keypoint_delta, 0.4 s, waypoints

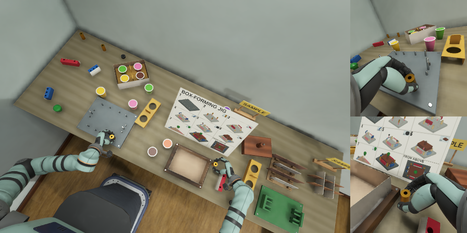R 320 933 35, -58 79 21, 33 0 94, 29, tips 13 18 104, 18 59 105, 3 60 105. L -226 916 171, 45 87 21, 35 5 -94, 15, tips 13 -25 105, 18 -52 105, 4 -53 105. Base. Camera 964, 10 95 30, 99 -11 0

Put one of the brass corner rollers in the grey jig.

R500500500504500511496500489t500505500i500492500m500492500 L500500500503501493498500507t500505500i500496500m500495500 B500500500
